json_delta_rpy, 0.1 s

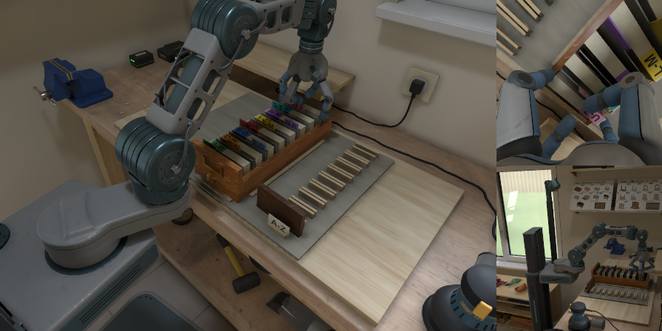R 673 -157 115, 0 0 -100, 15 99 0, 119, tips 0 -68 158, 21 0 124, 0 70 160, -21 0 124. Base. Camera -105 -494 604, 63 42 -65, 57 -82 2

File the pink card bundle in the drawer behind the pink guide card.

{"arm": {"grip": 0.89, "thumb": {"thumb_x": 0.0, "thumb_y": -2.0, "thumb_z": 0.0}, "middle": {"middle_x": 0.0, "middle_y": 2.0, "middle_z": 0.0}}}
